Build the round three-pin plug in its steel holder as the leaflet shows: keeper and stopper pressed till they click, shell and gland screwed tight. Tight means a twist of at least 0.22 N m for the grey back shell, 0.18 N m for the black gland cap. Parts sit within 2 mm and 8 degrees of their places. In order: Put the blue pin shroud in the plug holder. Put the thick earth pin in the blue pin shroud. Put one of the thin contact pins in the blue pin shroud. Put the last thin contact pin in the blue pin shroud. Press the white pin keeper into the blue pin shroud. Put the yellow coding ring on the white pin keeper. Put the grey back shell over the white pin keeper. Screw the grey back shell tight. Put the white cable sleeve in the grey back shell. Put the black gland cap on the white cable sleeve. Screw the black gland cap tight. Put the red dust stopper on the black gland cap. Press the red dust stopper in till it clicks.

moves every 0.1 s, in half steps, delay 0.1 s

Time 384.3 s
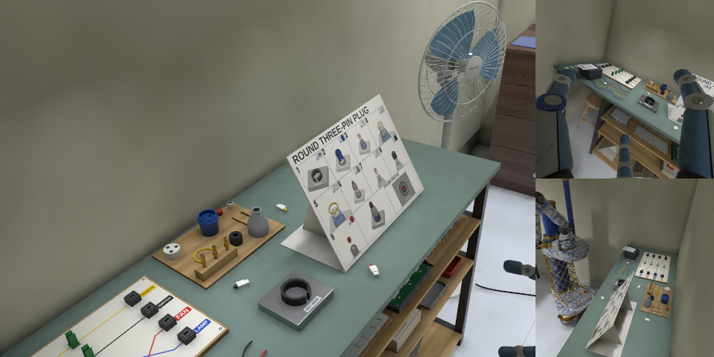C531 R577634368404507526527521594142t500418647i571541647m429541647e621552333

hold
R499494502t500506500i495497500m505497500
R495488504t500512500i490494500m510494500
R494488504t500511500i490494500m510494500
Rt500509499i491495499m509495499
Rt500506500i491495500m509495500
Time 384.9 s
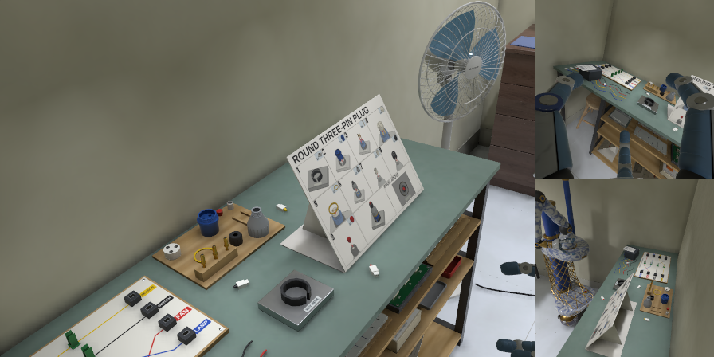C531 R576632368404507526527521594124t500430647i561535647m439535647e619551332

Rt500505500i490495500m510495500
Rt500506500i490494500m510494500
Rt500507500i490494500m510494500
Rt500508500i490494500m510494500
Rt500508500i496498500m504498500
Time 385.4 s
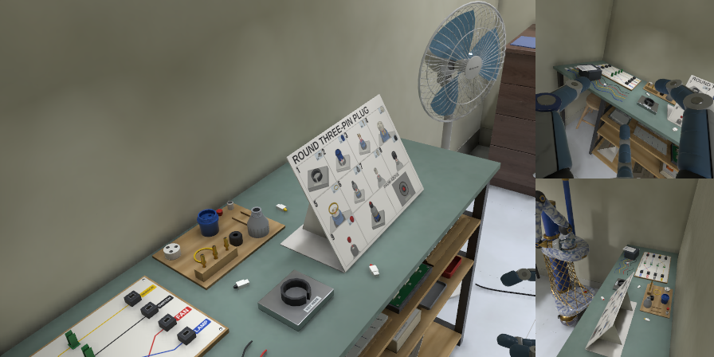C531 R576632368404507526527521594096t500439647i547527647m453527647e619551332

Rt500508500i496498500m504498500
R500492500t500508500e500492500
R500476500t500498500i497498500m503498500e500476500
R500462500t500510499i483490497m517490497e498462499
R500454500t500503500i499499500m501499500e495456497
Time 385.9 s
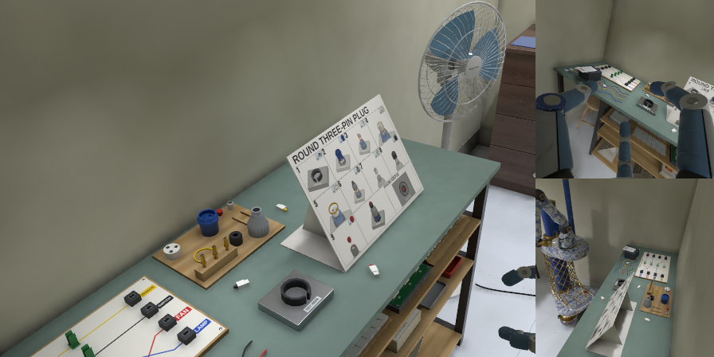C531 R576628368404507526527521594082t500448647i541524647m459524647e619548332

R500452500t500511499i491494498m509494498e495456497
R500460500t500499500i508504501m492504501e502460501
R500474500t500499500e511472505
hold
Ri503502500m497502500
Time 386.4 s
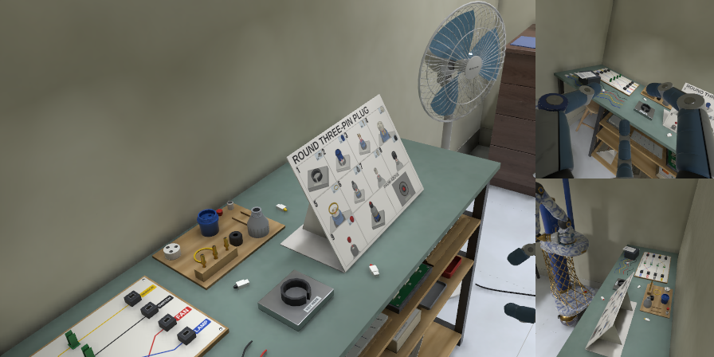C531 R576618368404507526527521594075t500454646i539522647m461522647e619537332

hold
hold
hold
hold
R497502501501496498500
R495506502504490493500
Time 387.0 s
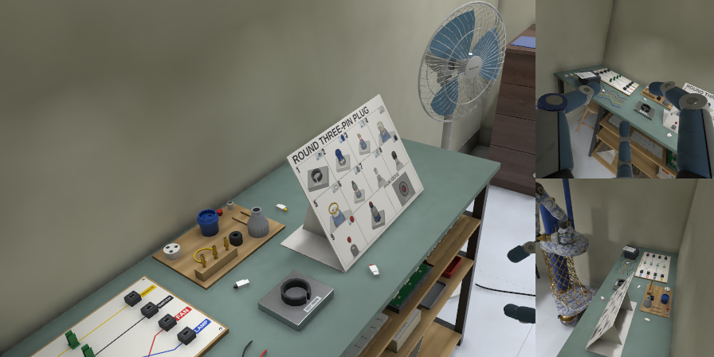C531 R576619368404507526526521594077t500453646i541523646m459523646e619537332

R490510502507480486500
R486514502510472480500e472494524
R484518505514464476500e464494531
R482520509519456471500e458494530
R482522513523448469500e451492531
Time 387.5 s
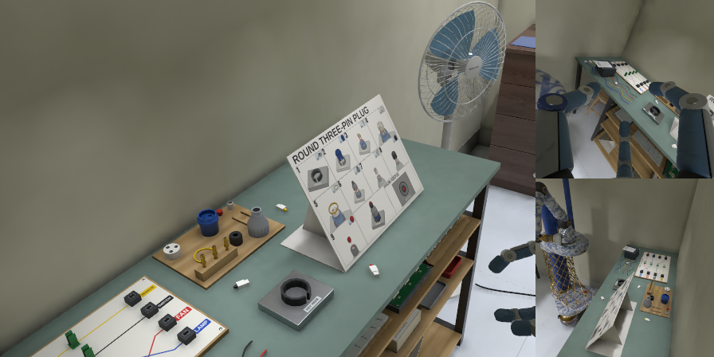C531 R573623369403522502504509600078t500453646i541523646m459523646e614536337

R480520521529442465500e443492529
R476518530534438464500e436490524
R471512539539434464500e430490518
R465504552543432464500e426490514
R456494561547430465500e425490507
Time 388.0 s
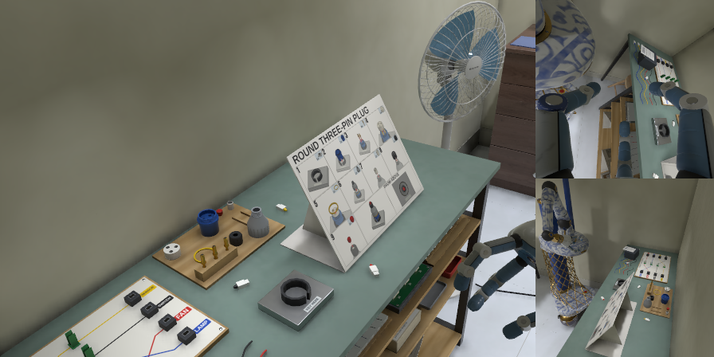C531 R567629376427558463447487584078t500453646i541523646m459523646e598534344

R443484568549428469500e425490498
R428472571554428473500e428490488
R412458572554430478500e433490482
R401446566554434482500e438490475
R391438557554438487500e446490470
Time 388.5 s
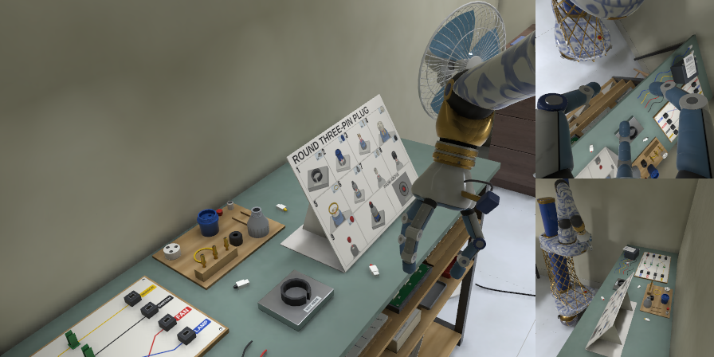C531 R549622395474590466404481521078t500453646i541523646m459523646e578531344

R385432545552442490500e452492467
R385426531548448493500e461492467
R392428519542454497500e469492468
R402432508536462500500e476494472
R417440500530468502500e482496473
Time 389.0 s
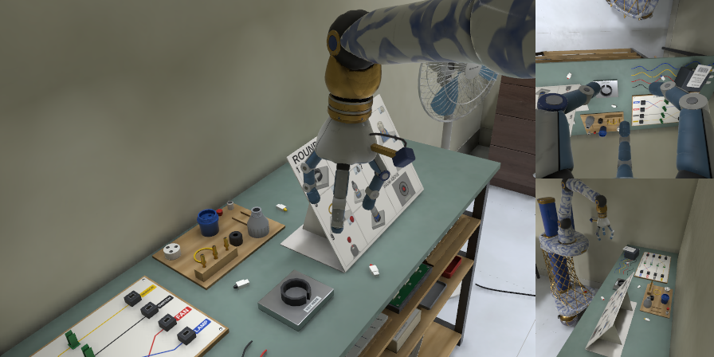C531 R519603406491600500407491465078t500453646i541523646m459523646e565530336

R434450498524474501500
R454464497517484502500
R475480496510492503500
R492492498
hold
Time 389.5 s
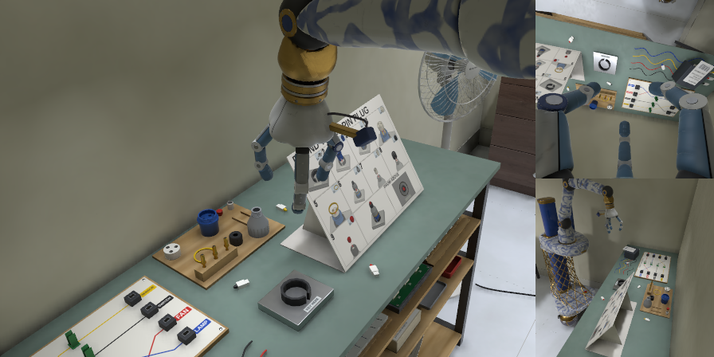C531 R506593406489598515414498449078t500453646i541523646m459523646e562529331

R499500502500500500500
R500500500
hold
B503498502
B507494504
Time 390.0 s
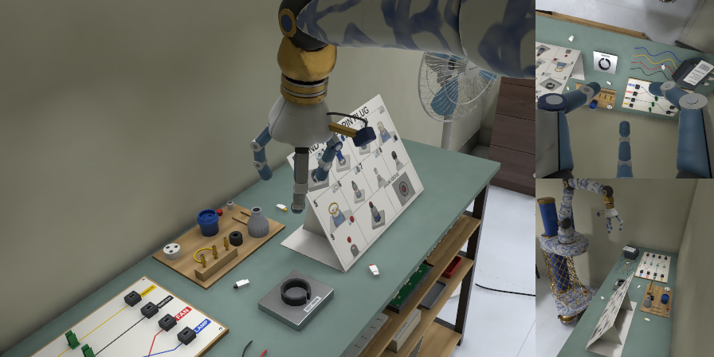C531 R506593406489598515414498448078t500453646i541523646m459523646e562529331

B512489507
B518485511
B523481514
B527478516
B531474519
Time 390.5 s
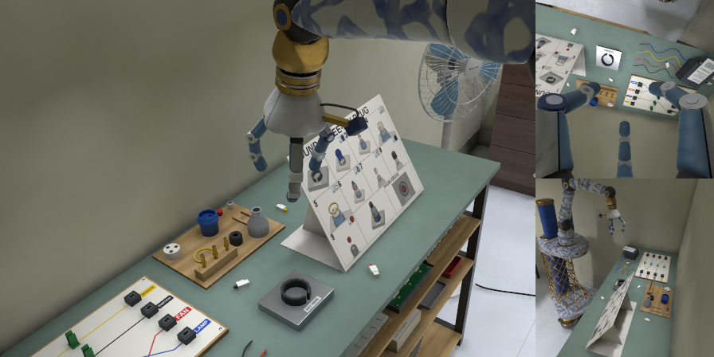C531 R503593415488598515416498445078t500453646i541523646m459523646e563529341

B535471521
B538468523
B541466525
B544465527
B545463527
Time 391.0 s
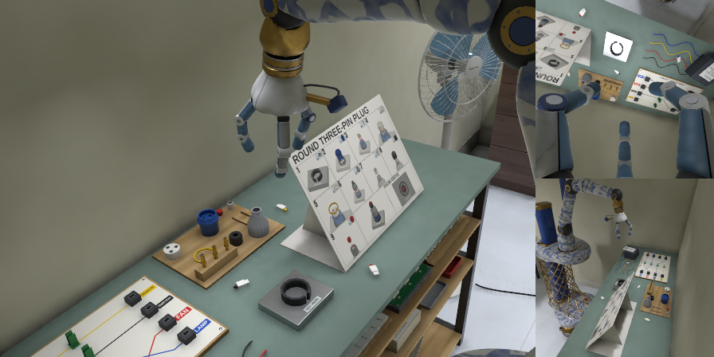C531 R498593433487598514421498438078t500453646i541523646m459523646e563529364

B546462528
B547462528
B547462528
B546463527
B544464526
